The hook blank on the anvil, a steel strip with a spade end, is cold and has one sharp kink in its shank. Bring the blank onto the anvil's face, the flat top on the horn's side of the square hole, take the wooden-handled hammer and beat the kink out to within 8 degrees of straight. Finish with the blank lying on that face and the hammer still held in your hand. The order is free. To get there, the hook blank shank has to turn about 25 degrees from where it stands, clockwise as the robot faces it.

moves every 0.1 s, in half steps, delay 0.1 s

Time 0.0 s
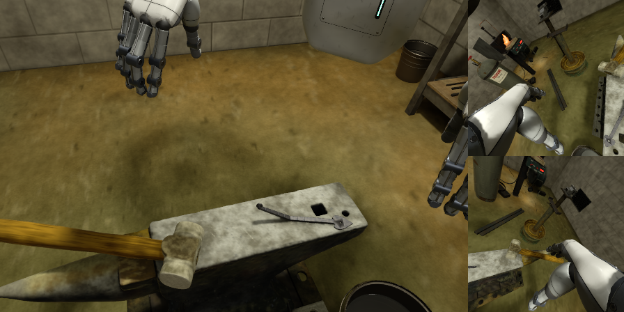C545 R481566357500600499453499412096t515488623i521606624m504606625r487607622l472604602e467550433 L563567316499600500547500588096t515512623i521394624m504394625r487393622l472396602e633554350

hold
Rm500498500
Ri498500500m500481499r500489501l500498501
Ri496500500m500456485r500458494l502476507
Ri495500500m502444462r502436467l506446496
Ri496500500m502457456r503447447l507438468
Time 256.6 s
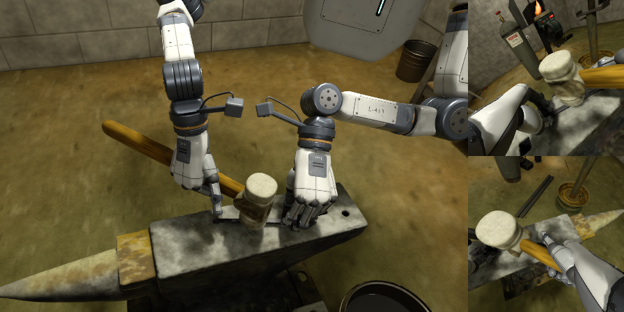C545 R499619350555582514460541418000t564597578i521533577m505530564r489529557l473533562e474570431 L531632340481597486493513599005t516463624i524444625m507443625r490459560l478459554e608598377

R513654533526498546500 Lt500499500m499501499r500501502l501501502
R497482505497498491500 Lr500501502l501501502
R484368497483498455500 Lt500498500i500501500
R492480494496500499500e496490493
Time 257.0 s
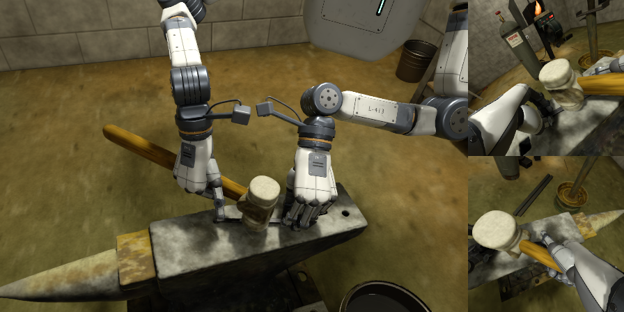C545 R499622352555582517460543419000t564597578i521533577m505530564r488529557l473533562e475571432 L531632340481597486493513599006t515463624i523443625m506442625r490460562l479461556e608598377

R511648521524498551500e543532454
R505582526515498520500e516520484
R487364492477498457500e462468532 Lt500499500
R487418494488500477500e475476515 Lr500500501
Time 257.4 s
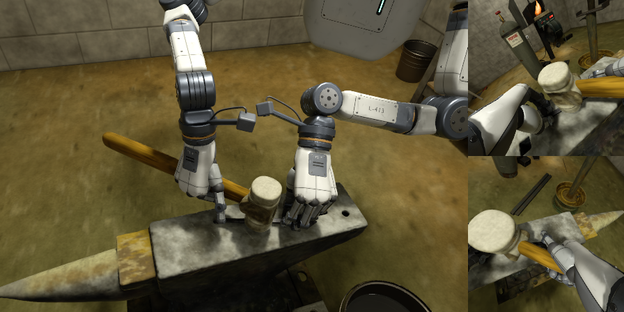C545 R499626353552583520459545420000t564597578i521533578m505530564r489529557l473533562e475572431 L531632340480597486493513599005t515463624i524443625m506442625r490460562l479461557e608598377

R507592508512498536500 Lt501500500i500499500l500500501
R510642535524498540500 Lm500501500
R492430494487500475500 Lt499500499r500500501l500500501
R482378496483498461500
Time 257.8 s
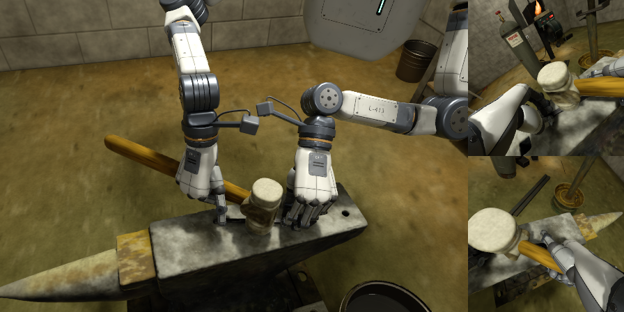C545 R500630354549585522458544421000t564596578i521533577m505530564r488529557l473533562e476573430 L531632340480597486493513599006t515463624i524443625m506442625r491460563l479461557e608598377

R497512497499500511500 Ll500500501
R514654529525498549500e542538456 Lt501496499i500502499m500502499
R501534515506498506500e502504493 Lt501493498i499504499m500504499r499500498l500499498
R482358491478500455500e460462531
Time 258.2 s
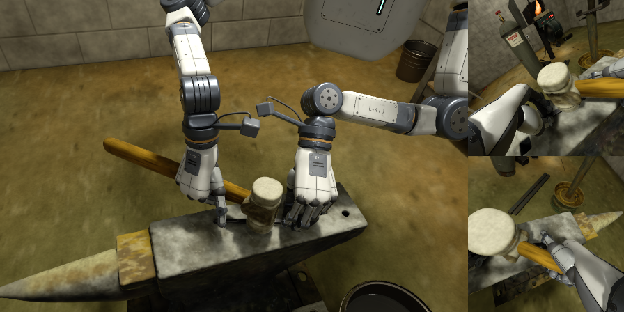C545 R501633353544587522456543421000t565597578i521531575m505529563r488529556l473533562e477573429 L531632340480597486493513599005t515463624i524443625m506442625r490460564l479461558e608598377

R487444494491502486500 Lr500500497
R510628518517498545500 Lr500499498l500500498
R506618532521498531500 Li500501500m500504498r500499498l500499498
R490390491482498464500 Lt500496499m500503498r500499498l501499498
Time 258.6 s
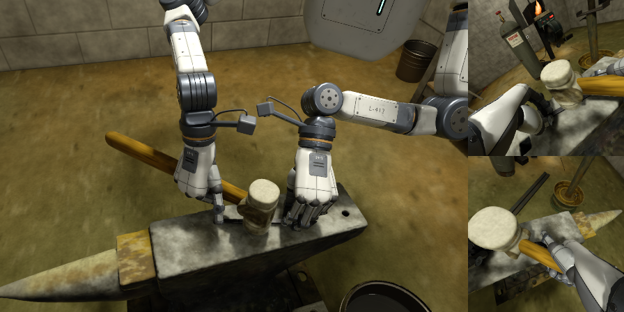C545 R501634352542588521455541421000t565597577i521530574m504528562r488529556l473533562e478574428 L531632340480597486493513599003t516462623i523445625m506443625r490459560l478460555e608598377

R485392494485500467500 Lt500497499i501499500r500499498
R503554501506498525500e518508471 Lt500497500m500502499
R509656533526496546500e539534459 Lt500498500r499500500l500501500
R496484506497498491500e491494505 Lr500500501
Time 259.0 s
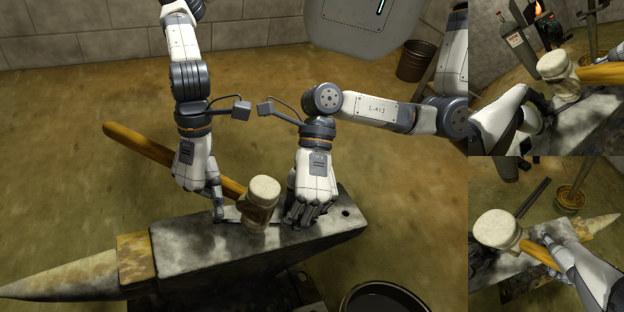C545 R500634351541589521454541421000t566596577i521530574m505529562r488529556l473533562e478573427 L531632340480597486493513599004t516462624i524444625m506443625r490458559l479459554e608598377

R484368497481500456500e462468532 Ll500501501
R492478494495502497500e494494496 Lt500499500m500501500r500500501
R510648524523498549500e544538456 Li500499500r500501502l501500502
R505580526513498519500e514522487 Lt500501500r500501502
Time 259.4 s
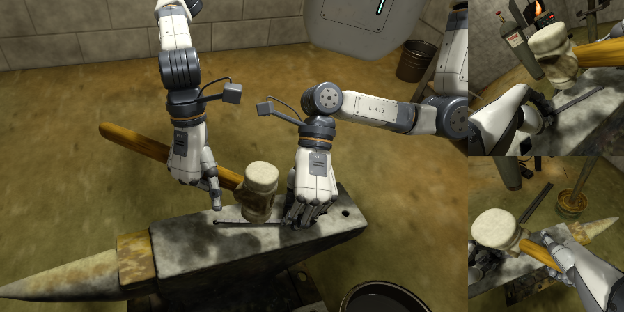C545 R500635352542588523453542422000t565597577i521530573m505529562r488529556l473534563e478573427 L532632340480597486493513599004t516462624i524444625m506443625r490459560l478460555e608598377

R489364491477498457500e462468532 Li500499501m500501500r500501502l500500502
R487416494488500477500e477478514 Lr500500502
R507594508512498536500e531524462 Lt501499500l500501501
R508644535524498540500e534536470 Lt501498499i500501499
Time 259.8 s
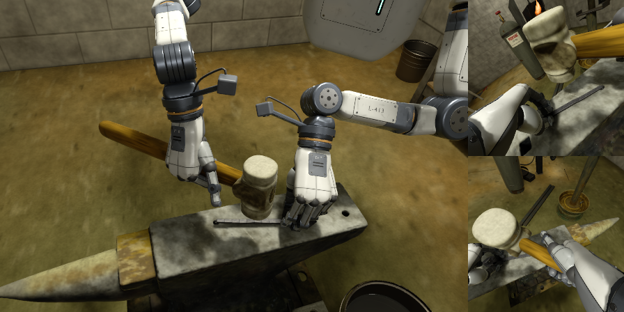C545 R500632353544587522455543422000t565597578i521533576m505530563r489529556l473533562e477572428 L532632340480597486493513599006t516463624i524443626m506442626r490459563l478460557e608598377

R492430496485500475500e479484518 Lt500498500
R480376496483500461500e463468529 Lt501499500
R495510497499502511500e506502485 Lt501498500m500502499
R505656532526498552500e543540458 Lt501496499i499502500m500503499r500500499l500499499
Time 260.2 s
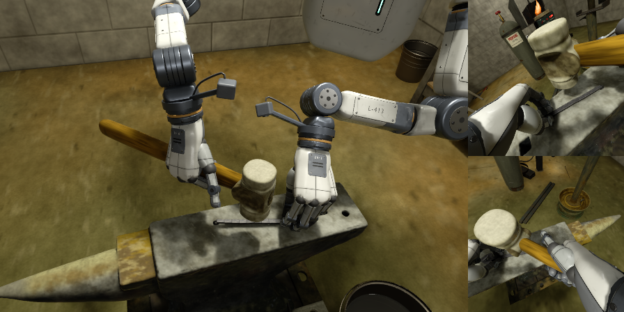C545 R499624351549585518457541420000t565596578i521532576m505530563r488529557l473533562e476570429 L532632340481597486493513599005t516463624i524444625m507442626r490459563l479461557e608598377

R468546536514498523500e497500497 Lt500497499i499501500r500500498
R424362526491498480500 Lm500502499
R429350509486502477500 Lt500499499m500501499
R478408492487498486500 Lt500499500i500499500
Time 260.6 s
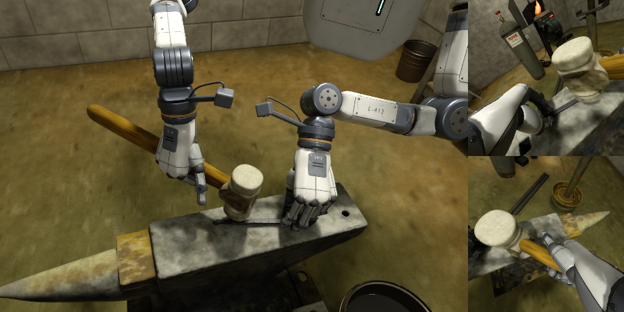C545 R490615355548586518457541420000t564597578i521533577m505530564r489529557l473533562e471565434 L531632340481597486493513599005t516463624i523444625m507443625r490459561l478460556e608598377

Lr500500501
Lt500495499i500501500m499503499
Lt501494498i500503499r500499499l501500499
Lr500499497l501499498
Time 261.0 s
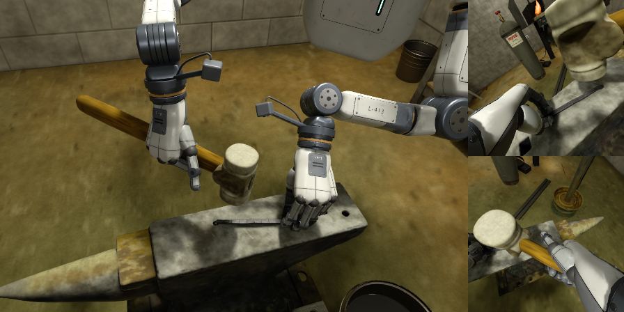C545 R490614356548585521458543420000t564597578i521533577m505530564r489529557l473533562e471565434 L531632340480597486493513599004t515462624i523444625m506443625r490459562l478460556e608598377

R513486489492502488500 Lt500496499i500502500
R547480471485502473500 Li500501500l500500498
R565534474492500488500 Lt500495499l500500499
R546660506517500537500 Lt500496499r500500499
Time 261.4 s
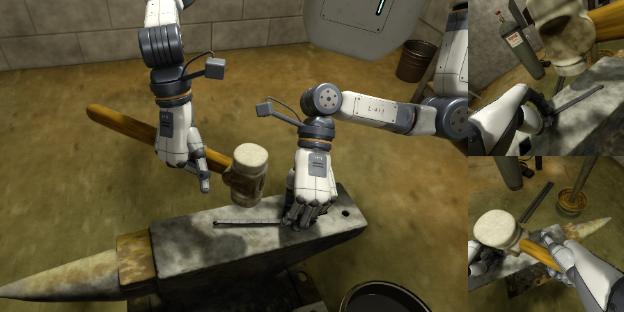C545 R499616351554582517461543419000t564597578i521533577m505530564r489529557l473533562e474567431 L531632340480597486493513599004t515462624i523445625m506443625r490458559l479459554e608598377

R518694530526500552500e552554453 Lt500498500i500499500m500502500
R497502505497500497500e494498502 Lt500499500m500501500r500500501l500500501
R485368501481498456500e457464536 Lr500500502l500501502
R489466498494500494500 Lt501500500r500501503
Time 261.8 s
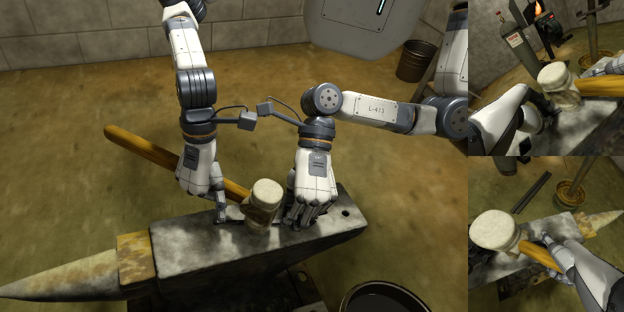C545 R500624352552583520458545421000t564597578i521533577m505530564r488529557l473533562e475569430 L531632340480597486493513599004t515463624i523444625m506442625r490459560l478459554e608598377

R511636520519496549500 Lt501500500r500501503l501501502
R506600530517498526500 Ll501501502
R489378493480496460500 Lr500500502
R484408495489500472500e472472516 Lm500501500l500500502
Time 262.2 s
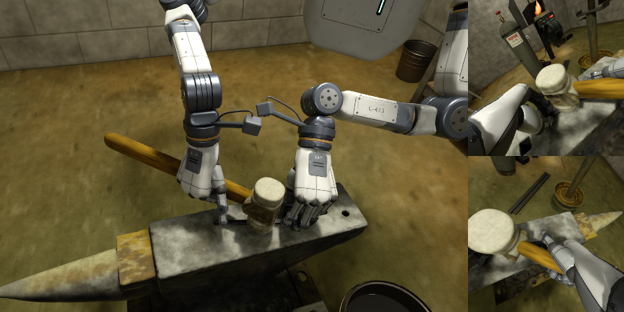C545 R500627354550584521458545421000t564597578i521533578m505530564r488529557l473533562e475571430 L531632340480597486493513599005t515463624i524444625m506442625r490460563l479461557e608598377

R506578504511498532500e526514459 Lt501500500r500500502
R510650535526496546500e539536459
R494456502490498484500e485488511 Lt499500500
R482376502484500459500
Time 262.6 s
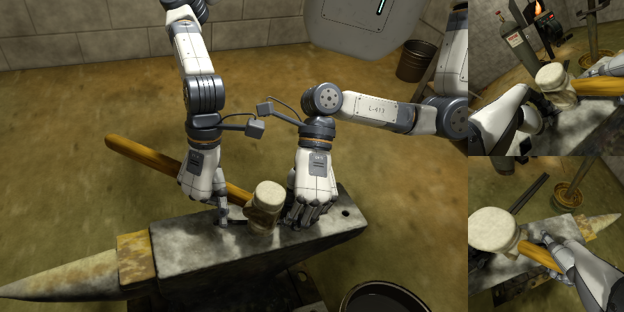C545 R501631354545586524457544422000t565597578i521532577m505530563r488529556l473533562e476571428 L531632340480597486493513599005t515464624i524443625m506443626r490460565l479461558e608598377

R491498499499502504500
R513652525523498549500
R503558520511498513500
R485362494481496456500e458462533
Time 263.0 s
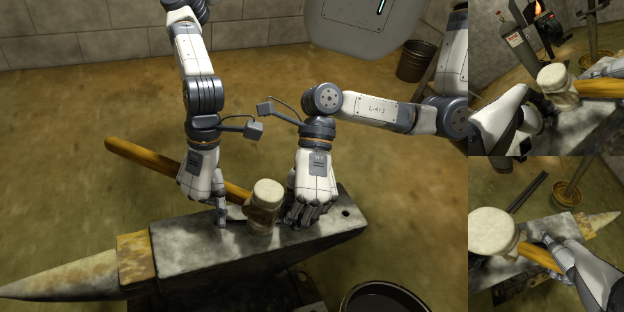C545 R501633353542588523455543422000t565597577i521530575m504529563r488529556l473533562e478572428 L531632340480597486493513599006t515464624i524443625m506443626r490460565l479461558e608598377

R485436494492500482500e479476505
R509616514517498543500e539528453
R507630533523498537500e532534470
R490410495484498472500e472478524
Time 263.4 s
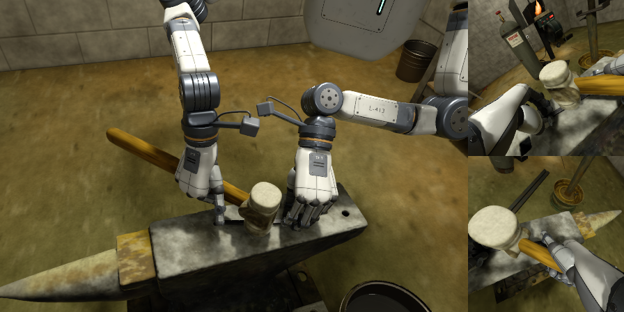C545 R501634352540589523453542422000t566597577i521529573m504528562r488529556l473534563e478572426 L531632340480597486493513599006t515464624i524443625m506443626r490460565l479461558e608598377

R483386499484500465500
R500536500502500518500
R512656530527496548500
R498508511502498499500
